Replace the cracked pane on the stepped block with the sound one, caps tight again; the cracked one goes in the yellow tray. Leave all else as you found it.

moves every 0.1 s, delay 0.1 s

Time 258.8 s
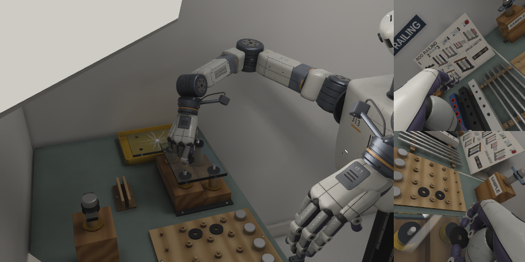C531 R489665496500600500472500404020t517522607i517570608m506544566r490541560l479540554e545616581 L552614364500600500595500531096t515512623i521394624m504394625r487393622l472396602e630612329

R475501552500511500500
R475503552500511500500
R479505545500510500500
R484507533501508500500
R490507519501505500500
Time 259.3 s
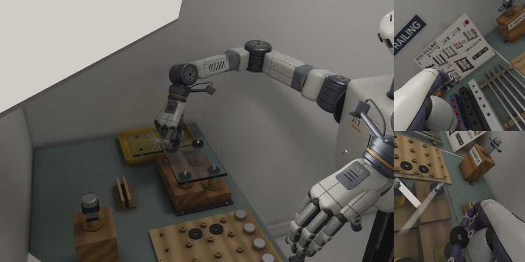C531 R480666515500600500458500409020t517522607i517570608m506544566r490541560l479540554e552619588 L552614364500600500595500531096t515512623i521394624m504394625r487393622l472396602e630612329

R495505508
R499502502
hold
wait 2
R500502499
R501505498
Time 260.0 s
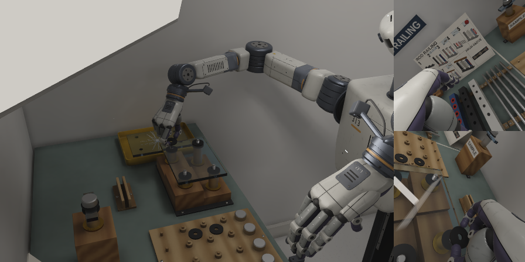C531 R478668518500600500456500410020t517522607i517570608m506544566r490541560l479540554e553620588 L552614364500600500595500531096t515512623i521394624m504394625r487393622l472396602e630612329

R501509498
R501510499
R500511500
R500510500
R500507500
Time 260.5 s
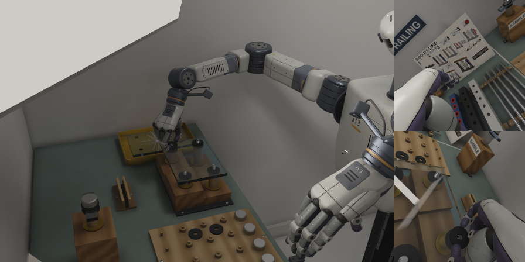C531 R479672517500600500456500410020t517522607i517570608m506544566r490541560l479540554e552621588 L552614364500600500595500531096t515512623i521394624m504394625r487393622l472396602e630612329

R500503500
hold
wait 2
Rt499501499r500501499l500500499
Rt499500500i500499500r500500499l500500499
Rt500499500i500501500r500499500l500500501
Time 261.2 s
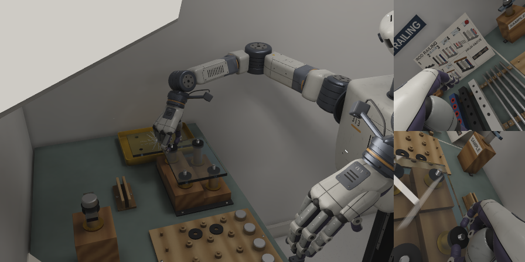C531 R479673517500600500456500410020t517522607i517570608m506544566r490541560l479540554e552621588 L552614364500600500595500531096t515512623i521394624m504394625r487393622l472396602e630612329

Rt500497500i500504500r500500501l500500501
Rt498495500i499506500
Rt499495501i499508500m500500504r500500502l500500502
Rm500500506l501499503
Rt501498500i500503500m500500506r500500502
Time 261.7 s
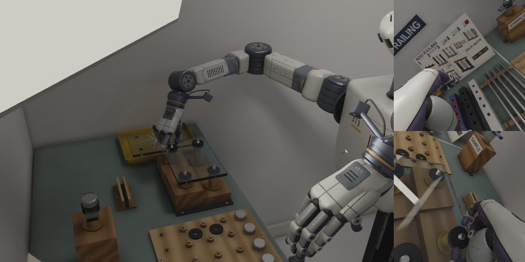C531 R479673517500600500456500410029t515516607i516578608m506543569r490541561l478540556e552621588 L552614364500600500595500531096t515512623i521394624m504394625r487393622l472396602e630612329

Rm500500504r500500502l501499503
Rr500500502l500500502
R500498500m500500502r500500502l500500502
R500491500r500500502e502495501
R500483498e501492500
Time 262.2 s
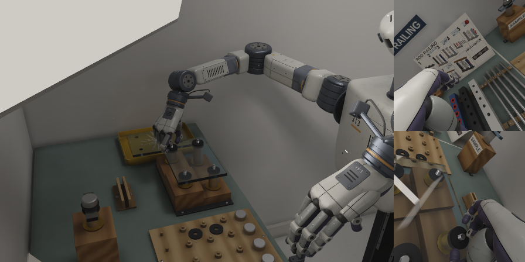C531 R479671517500600500456500410030t516515607i516578608m506543574r490541565l479539559e553620588 L552614364500600500595500530096t515512623i521394624m504394625r487393622l472396602e630612329

R503479489499498500500
R506480477500494500500r500500501
R510486461500490500500
R514493450500488500500
R516499443500486500500
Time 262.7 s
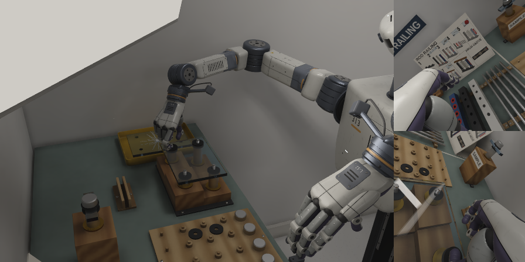C531 R482664504500600500466500406031t516515607i516578608m506543574r490541566l479539560e547617583 L552614364500600500595500531096t515512623i521394624m504394625r487393622l472396602e630612329

R516500442500486500500e474492473
R516499441500486500500e473490469
R517499442500486500500e475492469
R517499442500485500500e474495465
R516500442499485500500e474496461
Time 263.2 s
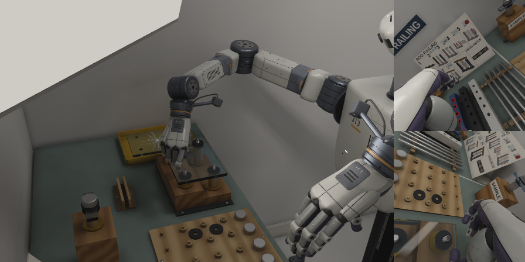C531 R490664476500600500489500401031t516515607i516578608m506543574r490541566l479539560e535614569 L552614364500600500595500531096t515512623i521394624m504394625r487393622l472396602e630612329

R515503443499485500500
R515509444500485500500
R514522450500484500500
R511535459500484500500e483516462
R508548471499484500500e487523469
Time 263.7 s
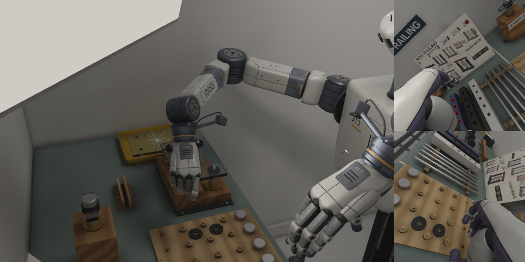C531 R497671451500600500516500401031t516515607i516578608m506543574r490541566l479539560e524617548 L552614364500600500595500531096t515512623i521394624m504394625r487393622l472396602e630612329

R505551480499485500500
R504544488499489500500
R502531493500493500500
R501516497
hold
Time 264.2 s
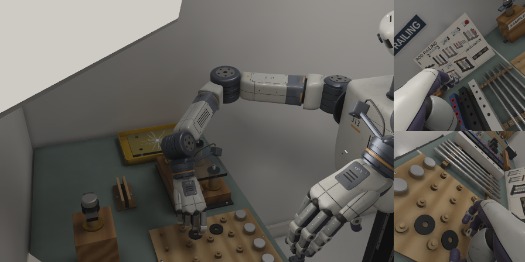C531 R499689445500600500532500405031t516515607i516578608m506543574r490541566l479539560e521627540 L552614364500600500595500531096t515512623i521394624m504394625r487393622l472396602e630612329

hold
hold
R500500500500499500500
R500501500
R500506500
R500511500
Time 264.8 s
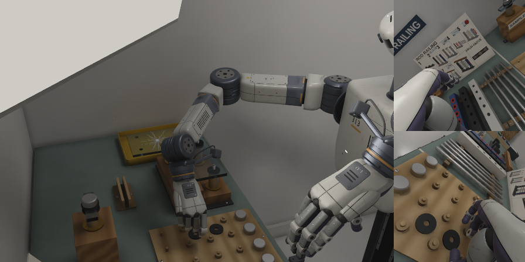C531 R499690445500600500533500406031t516515607i516578608m506543574r490541566l479539560e521628540 L552614364500600500595500531096t515512623i521394624m504394625r487393622l472396602e630612329

R500515500
R500516500
R500513501
R500510501t500505500i500494500
R500505500t501512499i501488500
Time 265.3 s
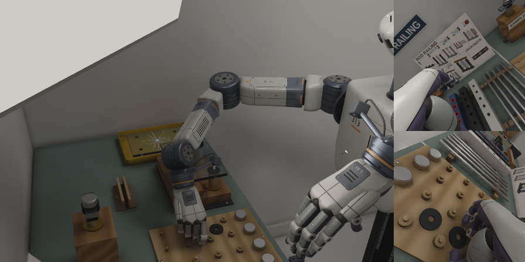C531 R499697445500600500533500406029t516516607i516577608m506543574r490541566l479539560e521631539 L552614364500600500595500531096t515512623i521394624m504394625r487393622l472396602e630612329

Ri501488500
Rt501509500i501495500
Rt499498500i500499499
Rt500499499i501497498m500500497r500500498l500500498
Rr500500497l501500497
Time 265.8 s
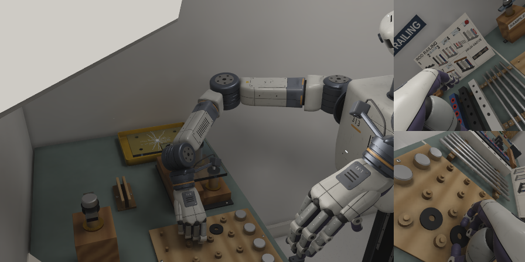C531 R499697445500600500533500405020t516522607i517570608m506543574r490541566l479539559e521632539 L552614364500600500595500531096t515512623i521394624m504394625r487393622l472396602e630612329

R500497500t501502499i501496499m500500497
R500493500m500500497r500500497l501501497e500493501
R500488500t500503499m500500497r500500497
R500484501i500496499m500500497l500500498
R500477502500503500500m500500497r500501498l500501498
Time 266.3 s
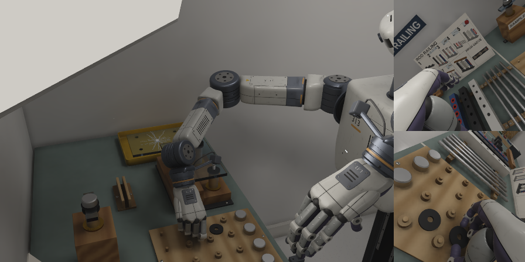C531 R499692445500600500532500405020t517522607i517570608m506543568r490541561l479540555e521629539 L552614364500600500595500531096t515512623i521394624m504394625r487393622l472396602e630612329

R499468505500508500500
R498457509500514500500e506471520
R497449514500519500500e509465525
R495448522500524500500e514463532
R493455532500527500500e519470539
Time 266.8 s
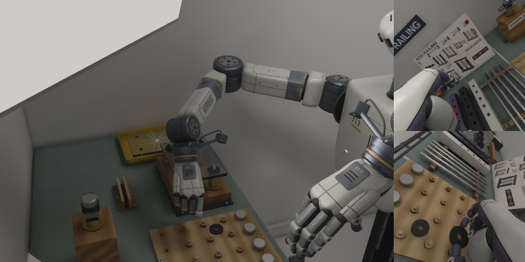C531 R498673450500600500509500400020t517522607i517570608m506543567r490541560l479541554e524616549 L552614364500600500595500531096t515512623i521394624m504394625r487393622l472396602e630612329

R490469544500527500500e523479544
R489484552500526500500e526488546
R488496556500524499500e528495545
R488502554500522499500e527500540
R490507543500518500500
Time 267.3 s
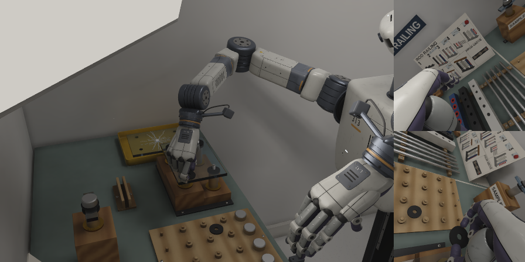C531 R493665474500600499467500406020t517522607i517570608m506543567r490541560l479541554e537610570 L552614364500600500595500531096t515512623i521394624m504394625r487393622l472396602e630612329

R493509529500513500500
R497507514
hold
R499500500501500500500
hold
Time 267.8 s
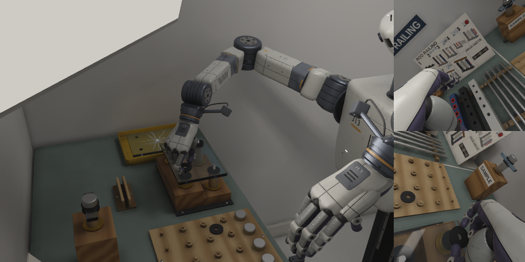C531 R491667482500600499457500410020t517522607i517570608m506543567r490541560l479541554e541612575 L552614364500600500595500531096t515512623i521394624m504394625r487393622l472396602e630612329

R500500500
R500501500
R500503500
R499505500
R499507500
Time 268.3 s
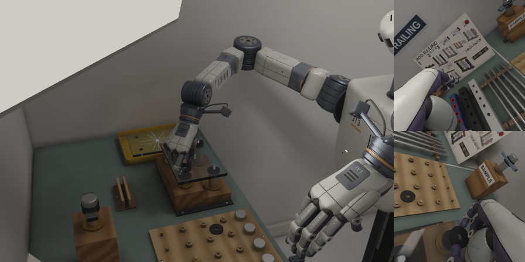C531 R490669482500600500456500410020t517522607i517570608m506543567r490541560l479541554e540612575 L552614364500600500595500531096t515512623i521394624m504394625r487393622l472396602e630612329

R500508500500501500500
R500509500
R500508500
R500508500
R500506500
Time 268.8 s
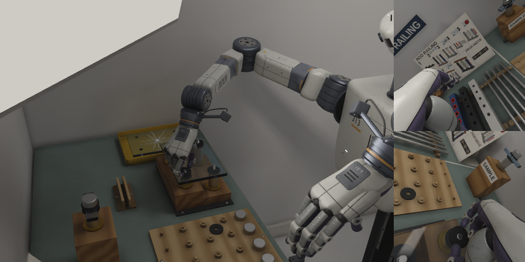C531 R490672482500600500456500410020t517522607i517570608m506543567r490541560l479541554e540613575 L552614364500600500595500531096t515512623i521394624m504394625r487393622l472396602e630612329

R500504500
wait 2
Rt499501499i500498499
Rt500500499i500499500
Rt500498500i500502500
Rt499495500i499504500
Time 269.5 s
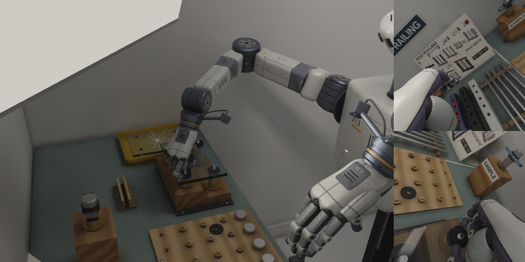C531 R490673482500600500456500410020t517521606i517570608m506543567r490541560l479541554e540613575 L552614364500600500595500531096t515512623i521394624m504394625r487393622l472396602e630612329

Rt499492502i499509500m500500502r500500502l500499501
Rt499495501m500500504
Rm500500506l500499502
Rt499500500i500501500m500500505r500500502
R500496500l500500502
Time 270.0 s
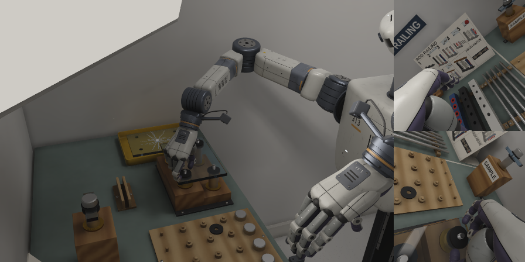C531 R490673482500600500456500410031t516515608i516579608m506543572r490541562l479540555e540613575 L552614364500600500595500531096t515512623i521394624m504394625r487393622l472396602e630612329

R500488500t499500499m500500502r500500502
R504480495500497501500t500500499r500500502l500500502
R510477487500494500500e498489495
R518481474500488500500r500500502l500500502e492490488
R526489463500483500500r500499501e486491479
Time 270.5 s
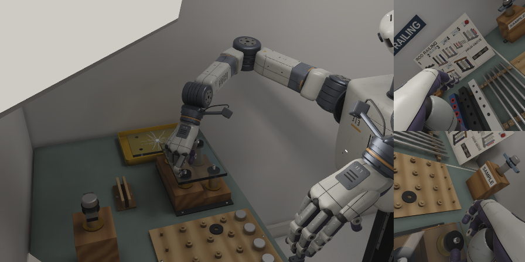C531 R494665478500600500463500407030t515516607i516578608m506543574r490541565l478540558e539610573 L552614364500600500595500531096t515512623i521394624m504394625r487393622l472396602e630612329

R531498455500479500500e481496473
R534505453500476500500r500499501e479498468
R532516455500474500500l501499501
R528529462500473500500
R520542471500474499500
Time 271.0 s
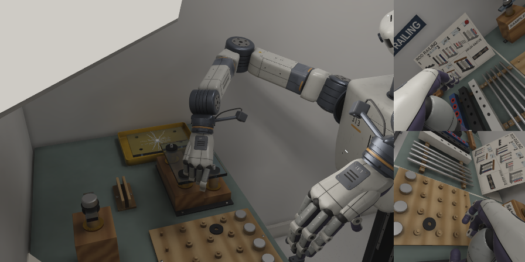C531 R508668458499600500497500400030t515516607i516578608m506543574r490540566l479539559e529611558 L552614364500600500595500531096t515512623i521394624m504394625r487393622l472396602e630612329

R514551480500476499500
R509549487500480500500e488529478
R506538492499485500500e493523486
R503522496499491500500e496514490
hold
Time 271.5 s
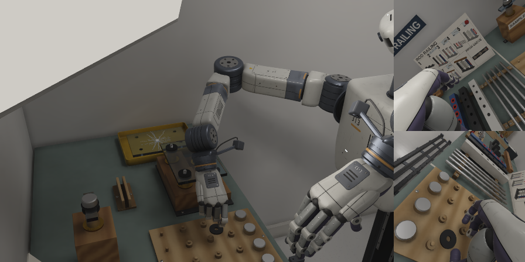C531 R514689450500600500532500405030t515516607i516578608m506543574r490540566l479539560e524624549 L552614364500600500595500531096t515512623i521394624m504394625r487393622l472396602e630612329

R500502500
hold
hold
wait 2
R500506500
R500512500
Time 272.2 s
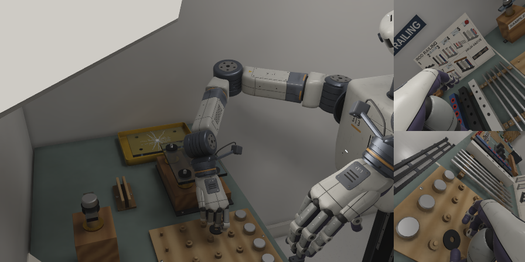C531 R513690450500600500532500405030t515516607i516578608m506543574r490540566l479539560e524624549 L552614364500600500595500531096t515512623i521394624m504394625r487393622l472396602e630612329

R500516500
R499515500
R500513500
R500509500t501505500i501494500
R500505500t502512499i501488500
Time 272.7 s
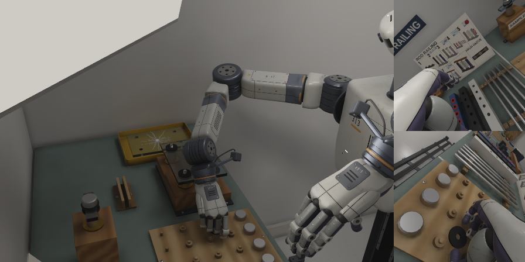C531 R513697450500600500532500405029t516516607i516577608m506543574r490540566l479539560e524628548 L552614364500600500595500531096t515512623i521394624m504394625r487393622l472396602e630612329

Ri502488500
R500501500t501509500i500495500
Rt499498500i500499499
Rt499499499i500497498m500500497r500500498l500500498
R500501500r500500497l500500497
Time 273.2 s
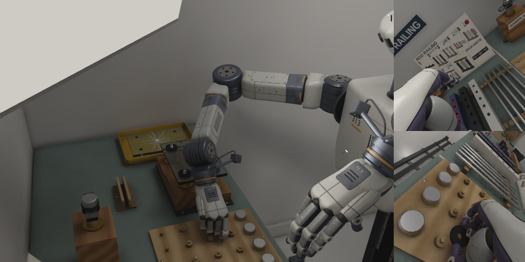C531 R513697450500600500532500405020t516522607i517571608m506543574r490540566l479539560e524628548 L552614364500600500595500531096t515512623i521394624m504394625r487393622l472396602e630612329

R500497500t501502499i501496499m500500497
R500492500m500500497r500500497l501500497
R500488500m500500497r500500497
R500484500i500496499m500500497l500501498e500489502
R500476502500503500500m500500497r499501498e502482505
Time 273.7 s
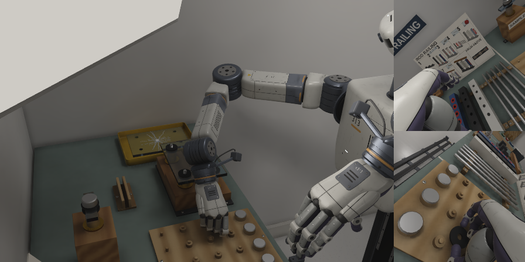C531 R513693450500600500532500405020t517522607i517570608m506543569r491540561l479539555e524626548 L552614364500600500595500531096t515512623i521394624m504394625r487393622l472396602e630612329

R500466505500508500500
R500455509500515500500m500501498r499501498l500501499
R500448515500520500500
R499449525500524500500
R499456536500526500500e526472539
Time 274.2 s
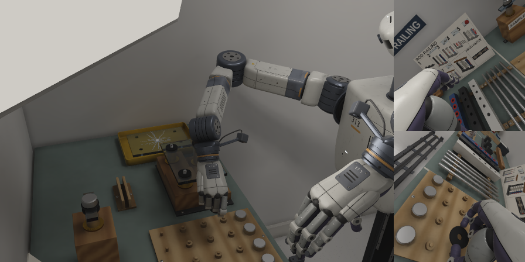C531 R513672456500600500508500400020t517522607i517570608m506544566r490541559l478541554e529613558 L552614364500600500595500531096t515512623i521394624m504394625r487393622l472396602e630613329

R499471547500526500500e533481548
R499485555500526500500
R498497560500524499500
R498503558500522499500
R498507545501518500500
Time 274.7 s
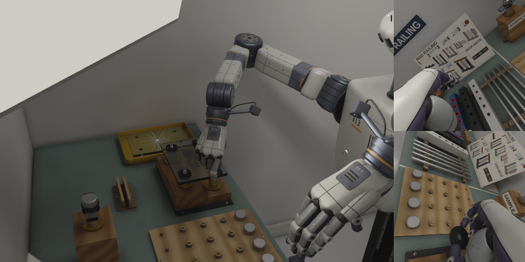C531 R512665478500600499470499405020t517522607i517570608m506544566r490541559l478541554e547612582 L552614364500600500595500531096t515512623i521394624m504394625r487393622l472396602e630612329

R499509530501513500500
R499506514
hold
hold
R500500500
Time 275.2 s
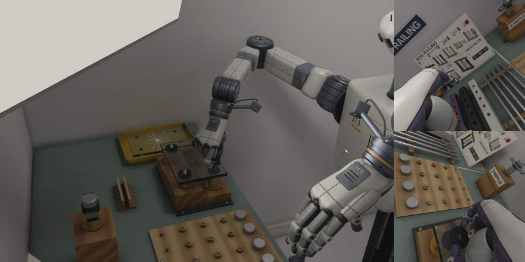C531 R512667489500600500456500410020t517522607i517570608m506544566r490541559l478541554e553615587 L552614364500600500595500531096t515512623i521394624m504394625r487393622l472396602e630612329

hold
hold
R500502500
R499504500500501500500
R499507500
R500508500
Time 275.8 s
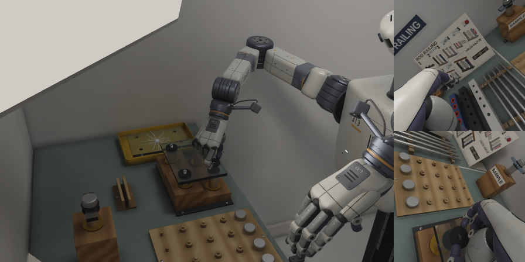C531 R512669489500600500456500410020t517522607i517570608m506544566r490541559l478541554e553615587 L552614364500600500595500531096t515512623i521394624m504394625r487393622l472396602e630612329

R500508499
R500508499
R500508500
R500508500t499502499r500501500
hold
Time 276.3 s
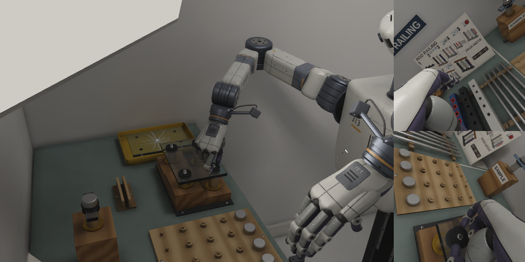C531 R512673489500600500456500410020t517522607i517570608m506544566r490541559l478541554e552616587 L552614364500600500595500531096t515512623i521394624m504394625r487393622l472396602e630612329

R500502500
hold
hold
hold
R500501500
R500501501
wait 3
Rt499501499i500498499
Rt501500500i500499500
Rt500498500i500502500
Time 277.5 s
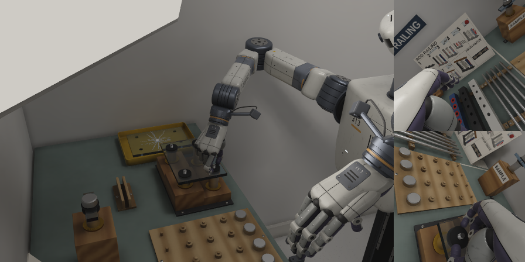C531 R512673489500600500456500410020t517522607i517570608m506544566r490542559l478541554e552617587 L552614364500600500595500531096t515512623i521394624m504394625r487393622l472396602e630612329

R500501500t499495500i499504500
Rt498492501i499509500m500500502r500500502l500500501
Rt499495500i499507500m500499505r500498503l500500502
Rt499497500i499506500m500500506r500498503
Ri500502500m500500505r500498503l500500502
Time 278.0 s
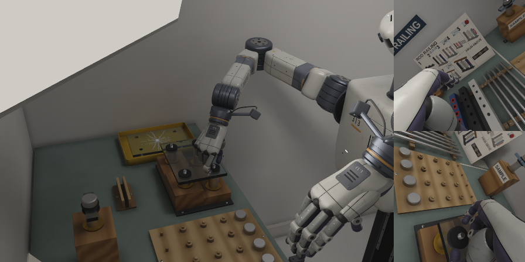C531 R512673489500600500456500410031t516515607i516579608m506544571r490540562l478541556e552617587 L552614364500600500595500531096t515512623i521394624m504394625r487393622l472396602e630612329

R500497500i500500499m500500504r500500502
R500491500i500499500r500500502l500500502e501495500
R500484500t501500500r500500502e501493499
R500478500r500500502e502491500
R500477500e502494501
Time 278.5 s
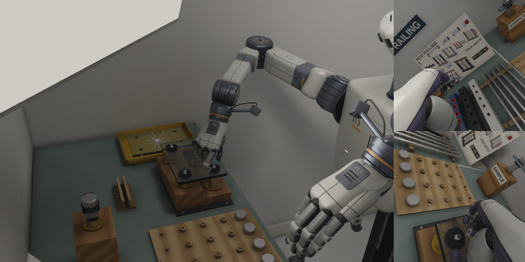C531 R512668489500600500456500410031t516515607i516578607m506544574r490539565l478541558e553614587 L552614364500600500595500531096t515512623i521394624m504394625r487393622l472396602e630612329

R500478500r500501501l501498502
R500486500
R500493500
hold
hold
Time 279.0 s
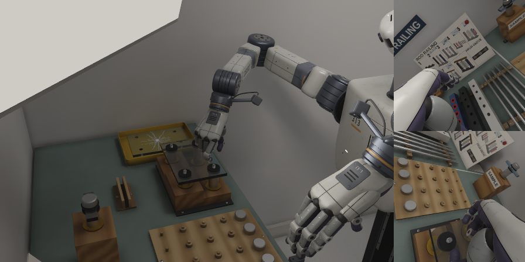C531 R512662489500600500456500410031t516515607i516578607m506544574r490540566l479539560e553613588 L552614364500600500595500531096t515512623i521394624m504394625r487393622l472396602e630612329

hold
Rt500500501i500501502m500500501
Rt501496508i500507510m499501512
Rt502488514i502517516m499512532
Rt498478515i505523514m499541547
Rt499478509i507518507m501554539
Ri504506502m501550519
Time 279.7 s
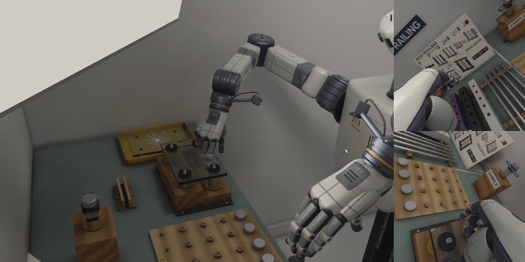C531 R512662489500600500456500410089t516492624i521604625m505587625r490540566l479539560e553613587 L552614364500600500595500531096t515512623i521394624m504394625r487393622l472396602e630612329

Rt499493498i504502499m501527502
Rm501513499
Ri502503499
Rt500499500
hold
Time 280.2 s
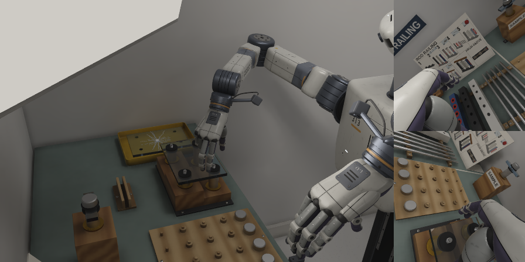C531 R512662489500600500456500410096t515487623i524606624m507607625r490540566l479539560e553613587 L552614364500600500595500531096t515512623i521394624m504394625r487393622l472396602e630612329

Rt500503501i500498501m500499500
R502499496500502500500t500517502i500484502m500488500
R507499490500505500500t500512501i500485501
R515499478500511500500t500513500i500488500m500488500
R523499467500517500500t500510500i500492499m500488500
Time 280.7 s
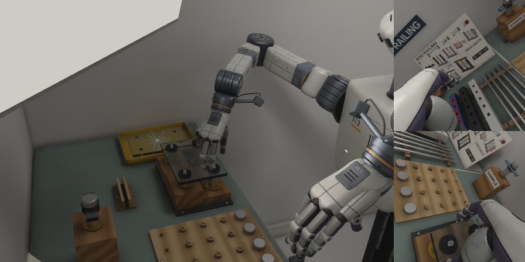C531 R514662486500600500450500414077t515501624i524591626m507595625r490540566l479539560e551612586 L552614364500600500595500531096t515512623i521394624m504394625r487393622l472396602e630612329

R528503460500522500500t500513500i500489500m500488500
R529509458500525500500t500506500i500490500m500488500e463477454
R527521462500527500500t500504500i500495500m500495500e460480445
R522532468499528500500t500499500i500499500m500499500
R517543476499527500500t500505500i500498500m500499500r500500499l500500499
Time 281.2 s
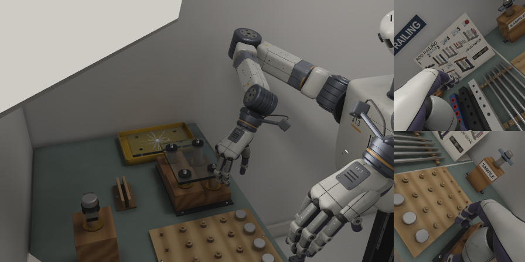C531 R528671467500600501417500444055t515511624i524580625m507582625r490540566l479539560e534603564 L552614364500600500595500531096t515512623i521394624m504394625r487393622l472396602e630612329

R511547483499525500500t500503500i500499500m500498500r500500499l500501500
R507543490499520500500t500504500i500497500m500497500l500500499e476521455
R504532494500515500500t500501500i500499500m500499500r500500501l500500501
R502518497500509500500t500505500i500497500m500497500r500500499l500500499
R502508498t500501500i500499500m500499500r500500501l500500501
